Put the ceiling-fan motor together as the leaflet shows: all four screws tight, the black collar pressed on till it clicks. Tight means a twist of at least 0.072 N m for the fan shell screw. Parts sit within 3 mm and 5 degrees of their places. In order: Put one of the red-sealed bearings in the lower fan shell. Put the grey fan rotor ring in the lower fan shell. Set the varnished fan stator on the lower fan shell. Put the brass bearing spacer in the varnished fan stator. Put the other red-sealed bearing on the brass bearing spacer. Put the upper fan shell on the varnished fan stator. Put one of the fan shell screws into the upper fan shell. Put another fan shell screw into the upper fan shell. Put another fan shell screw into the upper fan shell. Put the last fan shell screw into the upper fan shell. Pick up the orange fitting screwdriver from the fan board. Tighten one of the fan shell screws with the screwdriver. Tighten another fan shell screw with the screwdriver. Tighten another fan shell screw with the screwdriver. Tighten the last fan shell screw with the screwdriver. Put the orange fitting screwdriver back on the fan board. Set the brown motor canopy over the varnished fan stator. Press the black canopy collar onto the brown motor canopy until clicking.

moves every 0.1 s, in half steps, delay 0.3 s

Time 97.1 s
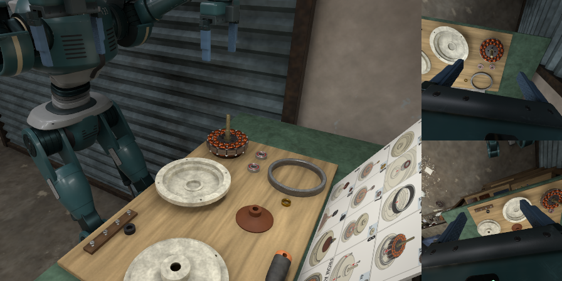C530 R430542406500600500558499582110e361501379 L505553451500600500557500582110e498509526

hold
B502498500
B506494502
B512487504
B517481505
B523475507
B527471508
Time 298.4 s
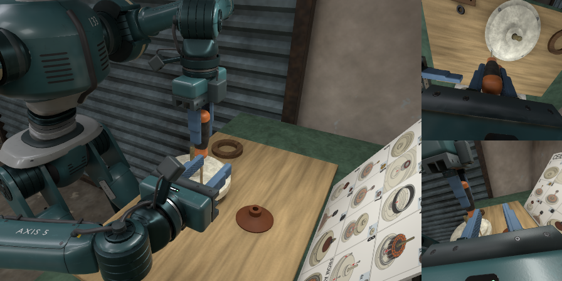C530 R501575360550500586586500450044e399575324 L494576380500600500573500568029e502521455

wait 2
L503500498
L503494498501492497500
L504492500499452498500
L503492501498408497500
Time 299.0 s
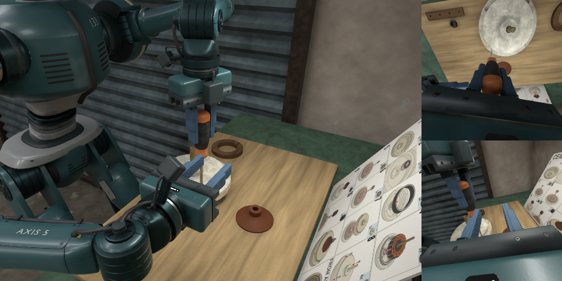C530 R501575360550500586586500450044e399576324 L494576380499600500577500564029e502521456

L499498503499384498500
L499500503500380500500e494480501
L499500503498380501500
L499498503498380501500
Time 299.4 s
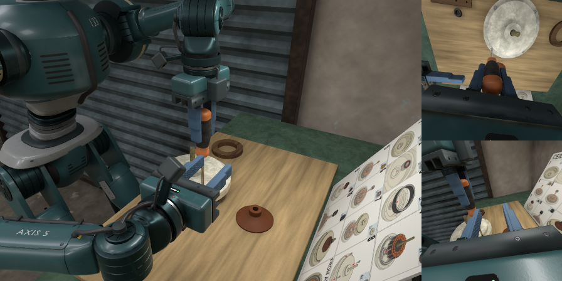C530 R501575360550500586586500450044e399576324 L494575380501600500533500595029e501519456

L498500501498380501500
L498500501500380500500e490478499
L497500502500380500500
L498498501500380500500
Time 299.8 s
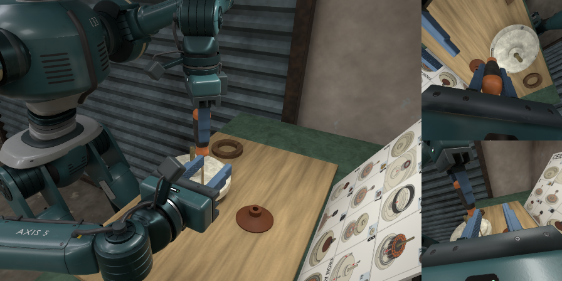C530 R501575359550500586586500450044e399576324 L494575381500600500449500586029e500516456

L498500501498380501500
L497500499498378501500e487474498
L497500499500380500500
L497498499500380500500
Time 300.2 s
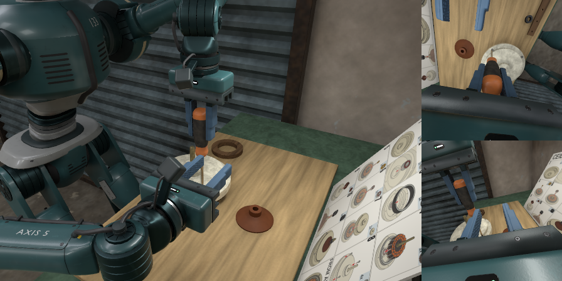C530 R501575360550500586586500450044e399576324 L494575381500600500404500528029e498511456

L497500499500380500500
L497500499500380500500
L499500498500380500500e476470491
L499498498500380500500
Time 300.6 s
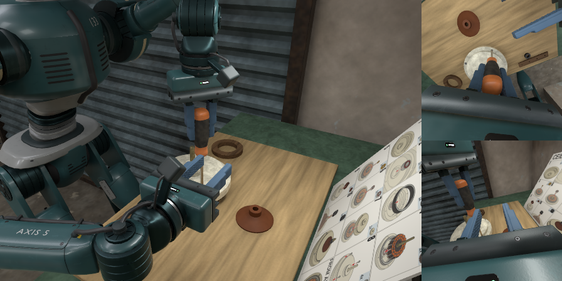C530 R501575359550500586586500450044e399576324 L494575381500600500417499445029e495506456

L499498498500380500500
L499500498500380500500
L501500497500378500500
L501500497500388500500
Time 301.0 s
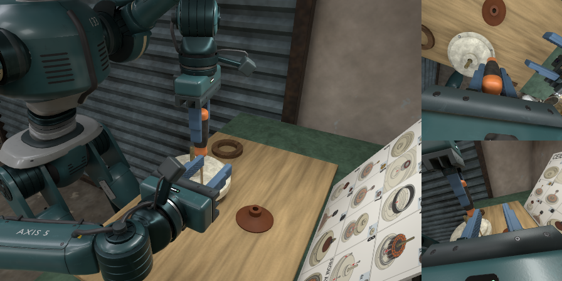C530 R501575359550500586586500450044e399576324 L493575381500600499488499401029e490500454

L499500498500428500500
L500500500500472500500
hold
hold
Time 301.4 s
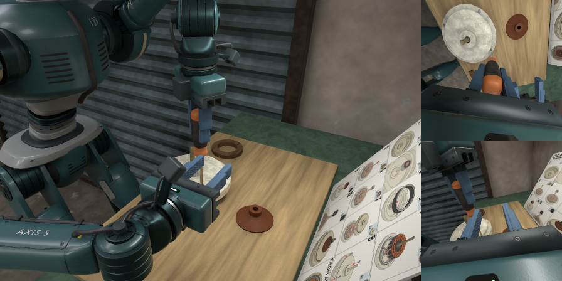C530 R501575359550500586586500450044e399576324 L494575380500600500564499423029e486496452

L498506501
L498512501500508500500
L498512501500548500500
L500508500500592500500
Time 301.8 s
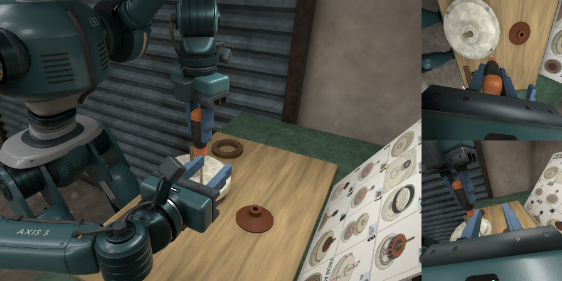C530 R501575359550500586586500450044e399576324 L494575380500600499568499426029e486496452

L501508502500616500500e525524511
L502508503500622500500e525524511
L504508502500622500500e525526511
L504508502500620500500e526528508
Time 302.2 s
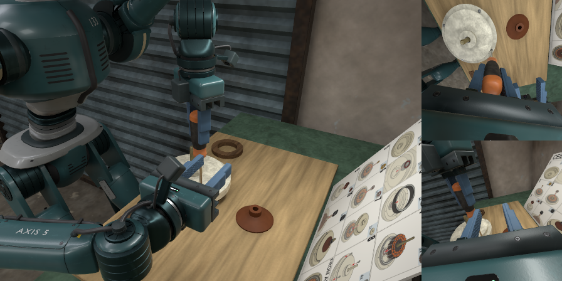C530 R501575360550500586586500450044e399576324 L493576380500600500531500405029e489500453

L503506501500622500500e524528509
L503506501500622500500
L504506500500622500500
L505506501500622500500
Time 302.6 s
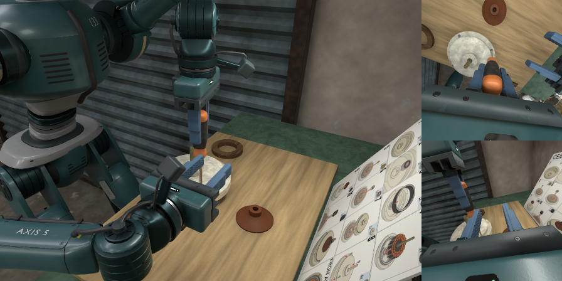C530 R501575359550500586586500450044e399575324 L493576381500600500448500415029e494505455

L505506501498622501500
L504506500500620500500e512522504
L504506500500622500500
L504506500499622498500
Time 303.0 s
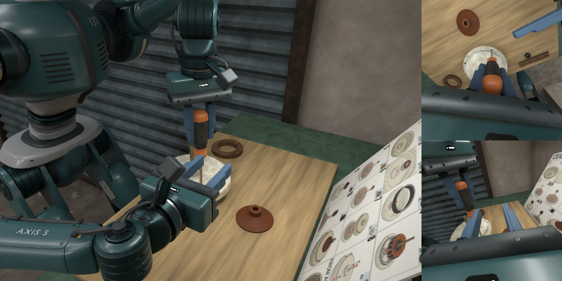C530 R501575359550500586586500450044e399575324 L493576381499600500401499485029e498511456

L504506500500622500500
L505506497500620500500
L505506497500620500500e506516499
L503506498499622498500
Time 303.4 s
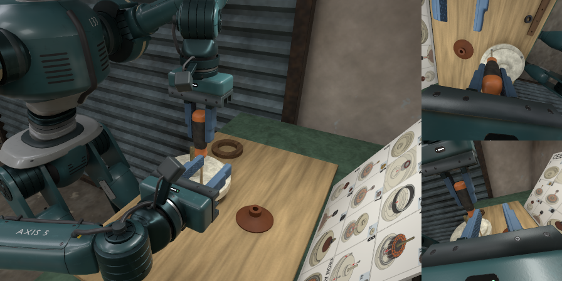C530 R501575360550500586586500450044e399576324 L494576381499600500432499574029e500515456

L502506499499622498500
L502506496501622497500
L502506496502622499500
L503506498499614498500
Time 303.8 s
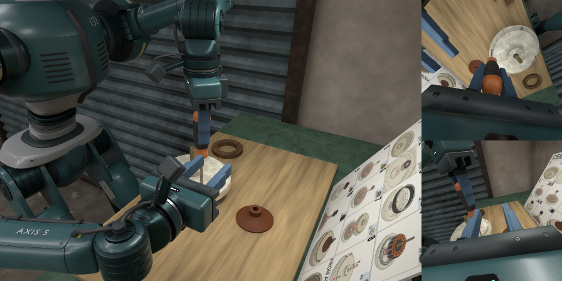C530 R501575360550500586586500450044e399575324 L494576381500600500512500599029e501518456

L503500501499574498500
L503492501499522498500
L503492501501458497500e495484499
L503494501501408497500e493478500
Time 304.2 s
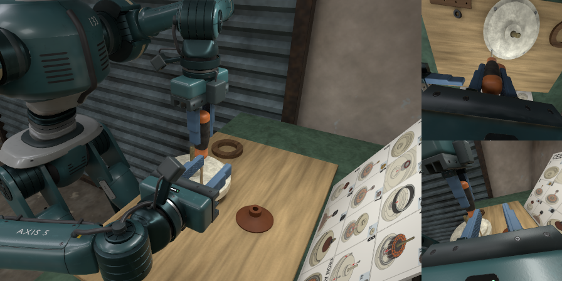C530 R501575360550500586586500450044e399575324 L494576380500600500575500566029e502522456

L501498502500384500500
L501498502498380501500
L498498501498380501500
L498500501500380500500e492480502
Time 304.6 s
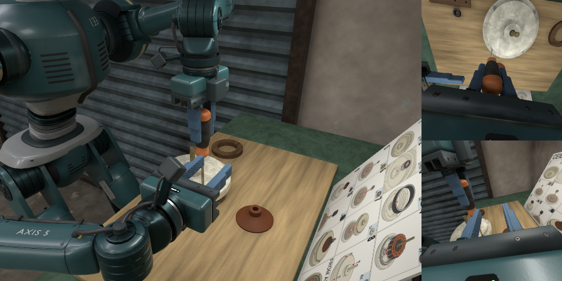C530 R501575359550500586586500450044e399575324 L494575381501600501543499590029e501519456

L498500501500380500500
L498500501499382498500
L497500502499380498500
L497500502498378501500e489474502
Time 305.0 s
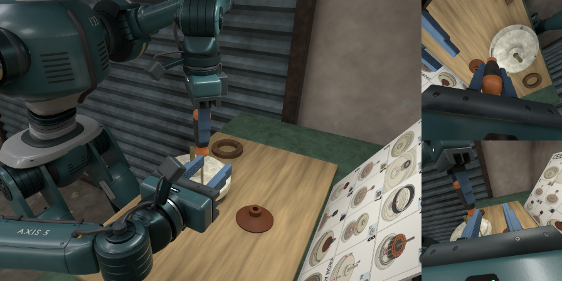C530 R501575359550500586586500450044e399576324 L494575381500600501449499586029e500515456

L498500501498378501500
L498498501500380500500
L497498499500380500500
L497500499500380500500
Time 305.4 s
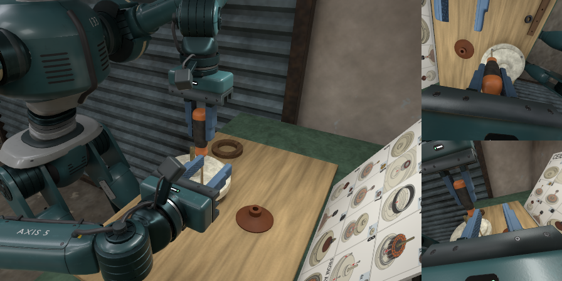C530 R501575359550500586586500450044e399576324 L494575381499600500402499517029e498510456

L497500499500380500500
L497500499500380500500e480472493
L498498497500380500500
L499498498500380500500
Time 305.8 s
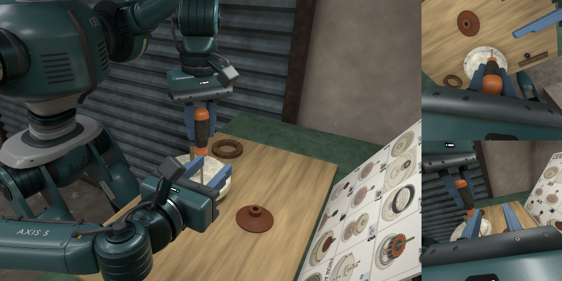C530 R501575359550500586586500450044e399576324 L494575381499600500417500445029e495506456

L499500498500380500500
L501500497500380500500
L501500497500380500500e468472486
L502500499500388500500
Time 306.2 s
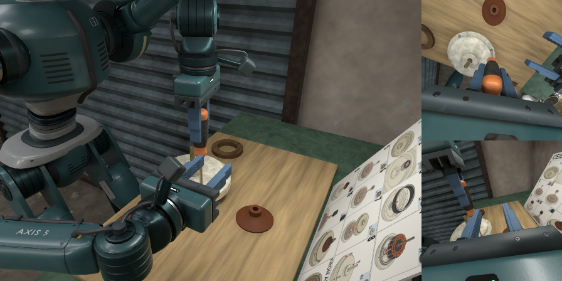C530 R501575359550500586586500450044e399576324 L493575381500600500499500400029e491501454

L500498500500428500500
L500500500500472500500
L500500500
hold
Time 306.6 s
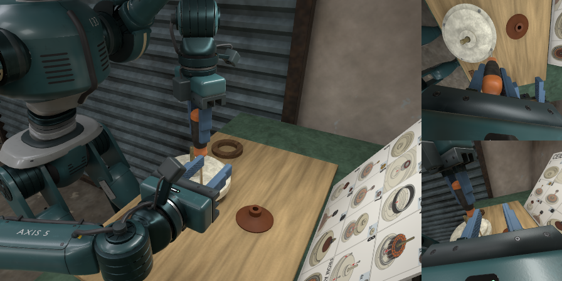C530 R501575359550500586586500450044e399576324 L494575380500600499564499423029e485496452

hold
hold
L500506500
L500512500500508500500
L498512501500548500500
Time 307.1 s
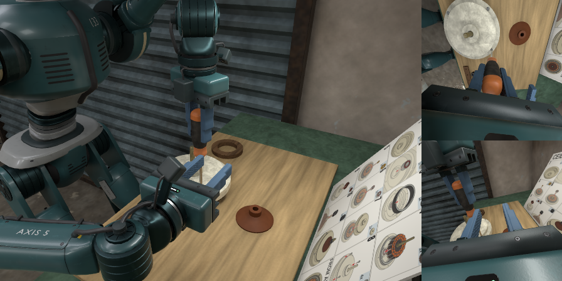C530 R501575359550500586586500450044e399576324 L494575380500600499568499426029e485496452

L498508501500592500500
L501508502500616500500
L502508503500620500500
L502508503500622500500
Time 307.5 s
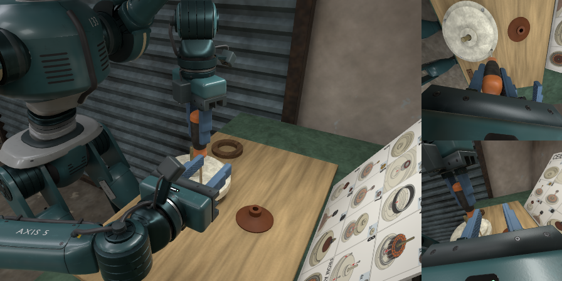C530 R501575360550500586586500450044e399576324 L493576380501600500540500409029e488498452

L504508502500622500500
L505506501500622500500e520524507
L505506501500620500500
L504506500500620500500
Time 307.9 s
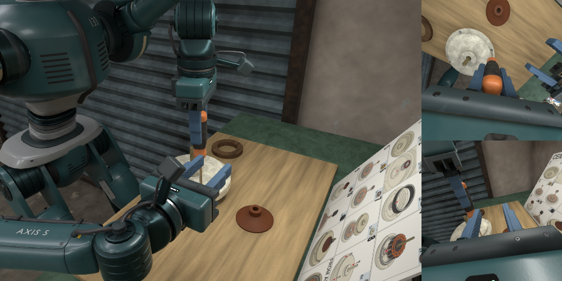C530 R501575360550500586586500450044e399576324 L493576381500600500457500410029e493504455

L504506500500620500500
L505506501500622500500
L505506501499622498500
L504506500500622500500
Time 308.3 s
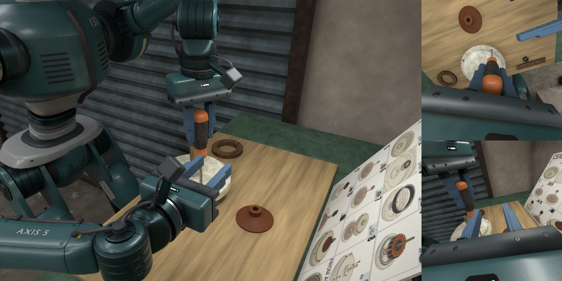C530 R501575360550500586586500450044e399576324 L493576381499600501403499474029e497509456

L506506499500620500500e510520501
L506506499500622500500
L503506498499622498500
L503506498499622498500
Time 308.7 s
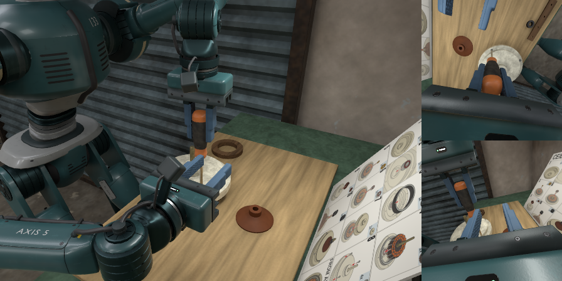C530 R501575359550500586586500450044e399575324 L494576381499600501424499565029e499514456

L503506498500622500500
L503506498500622500500e505518497
L503506498499622498500
L502506496501620497500
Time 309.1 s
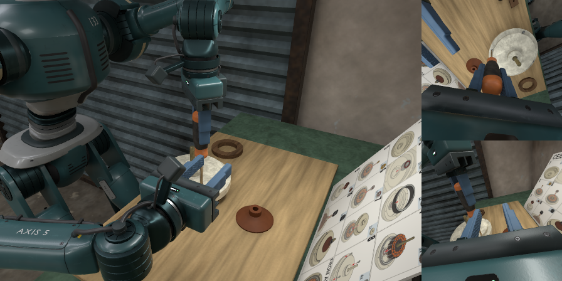C530 R501575360550500586586500450044e399575324 L494576381499600500490500600029e501518456

L502506496501614497500
L502500499501574497500
L503492501499522498500
L504492502499458498500
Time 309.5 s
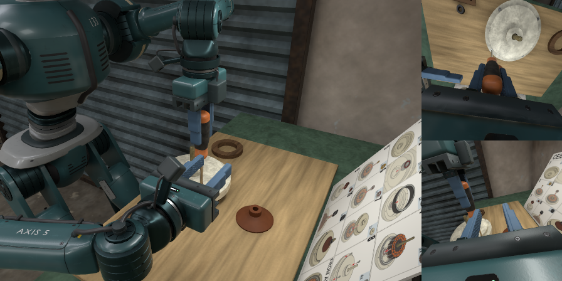C530 R501575360550500586586500450044e399576324 L494576380500600500568500573029e502521455

L504494502499408498500e496482500
L501498502500386500500
L500498500498380501500
L498500501498380501500e494480501
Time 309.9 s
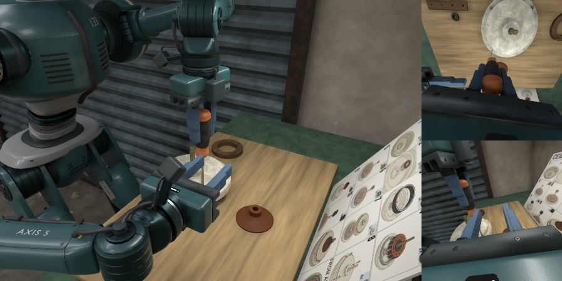C530 R501575359550500586586500450044e399576324 L494576381501600500552499585029e502520456

L499500503498380501500
L498500501500382500500
L498500501500380500500
L497500502500380500500e489476502
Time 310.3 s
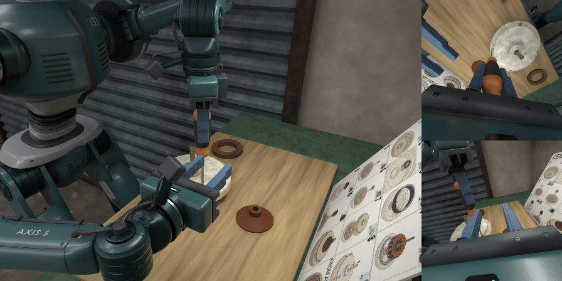C530 R501575359550500586586500450044e399576324 L494575381500600500469500595029e500516456

L497498502498380501500
L498500501500380500500
L498500501500380500500
L497500499500380500500e485472498
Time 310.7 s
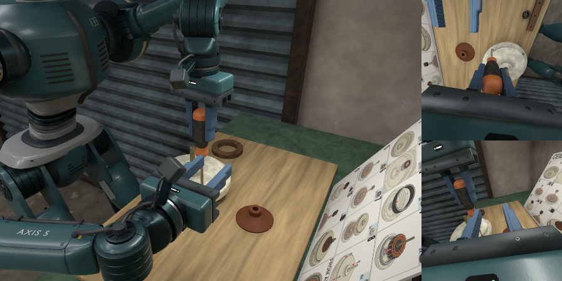C530 R501575360550500586586500450044e399576324 L494575381499600500404499528029e498512456

L497498499499380498500
L496498498499380498500
L496500498500380500500
L499500498500380500500
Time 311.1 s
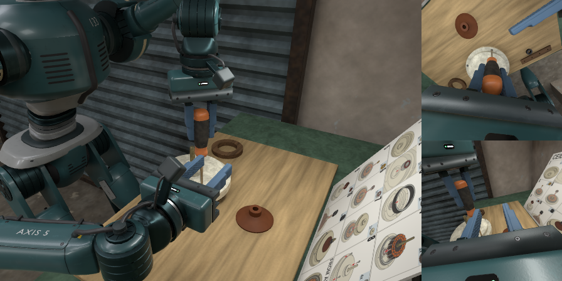C530 R501575359550500586586500450044e399575324 L494575381500600500411500455029e496507456

L501498497500378500500
L499500498500380500500e473472490
L499500498500380500500
L499500498500380500500
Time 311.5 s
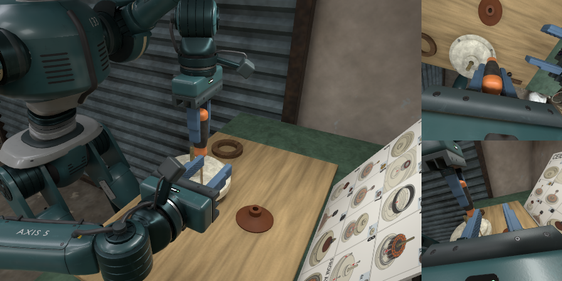C530 R501575359550500586586500450044e399576324 L493575381500600500488500401029e492502454

L501498497500388500500
L502500499500428500500
hold
hold
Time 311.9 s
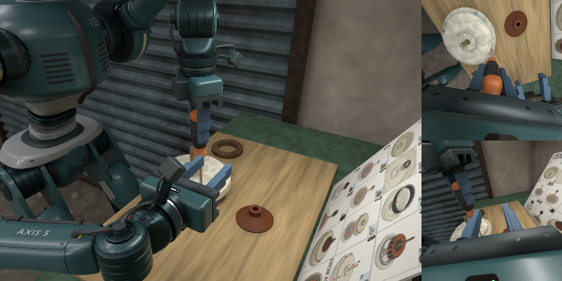C530 R501575360550500586586500450044e399576324 L493576380500600500558500419029e486497452

hold
L497506499
L497512499500508500500
L498512501500548500500
L501508502500592500500
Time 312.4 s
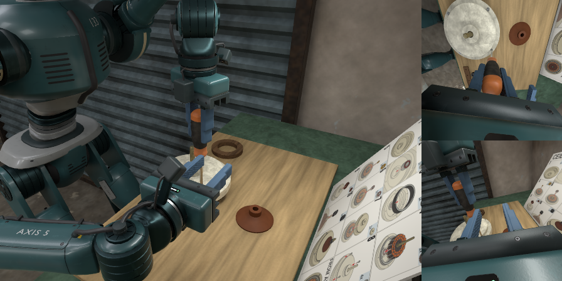C530 R501575359550500586586500450044e399576324 L494576380500600500568500426029e486497452

L501508502500616500500
L502508503500620500500e526524512
L502508503500622500500e525524511
L504508502500622500500e525526511
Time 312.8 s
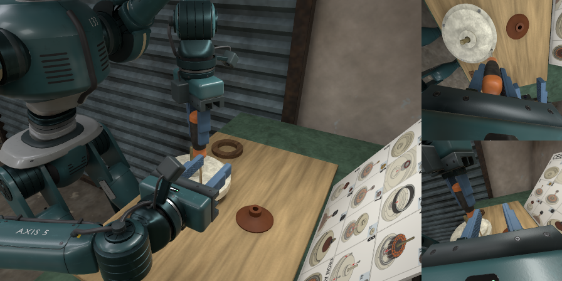C530 R501575360550500586586500450044e399576324 L493576380500600500521500402029e489500453

L504508502500622500500e524528509
L505506501500620500500e521528508
L505506501500622500500
L505506501500622500500
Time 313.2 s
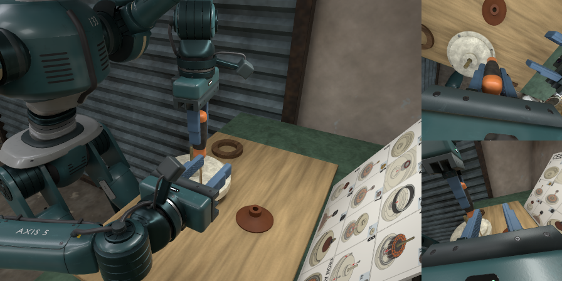C530 R501575360550500586586500450044e399575324 L493576381500600500447500415029e494505455

L504506500500622500500
L504506500500622500500
L506506499500622500500e511522503
L506506499500622500500
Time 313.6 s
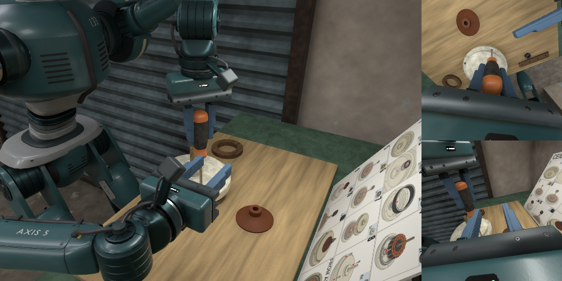C530 R501575360550500586586500450044e399576324 L493577381500600500400500495029e498510456

L506506499500622500500
L504506500500622500500
L503506498500620500500
L503506498499620498500e506516499
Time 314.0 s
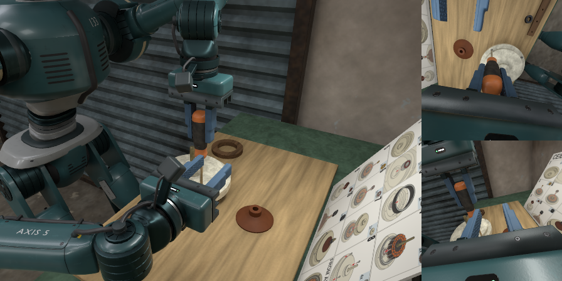C530 R501575360550500586586500450044e399576324 L494577381500600501432499574029e500515456

L503506498500622500500
L503506498500622500500
L502506496499622498500
L501506497499614498500
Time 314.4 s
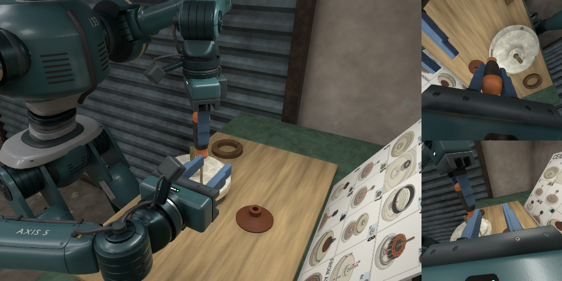C530 R501575360550500586586500450044e399576324 L494577381500600500501500600029e501519456

L502500499501574497500
L502492499499522498500
L504492500499458498500e497484502
L504494502499408498500e495478503
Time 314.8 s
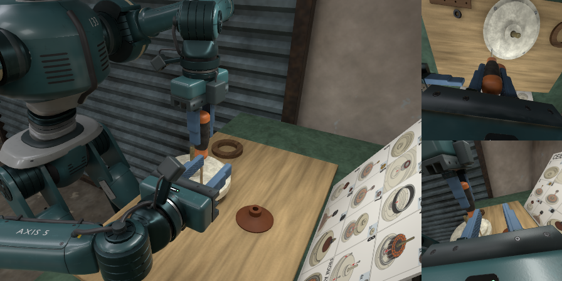C530 R501575360550500586586500450044e399576324 L494577380500600500575500566029e502522455

L499498503500386500500
L499500503498380501500
L501498502498378501500
L499500503500380500500e494482501
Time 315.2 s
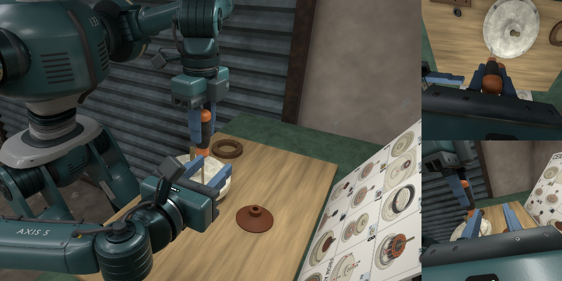C530 R501575359550500586586500450044e399576324 L494576381501600500533500594029e501519456

L498500501500380500500
L498500501500380500500
L497500502498380501500e490476503
L497498502498380501500
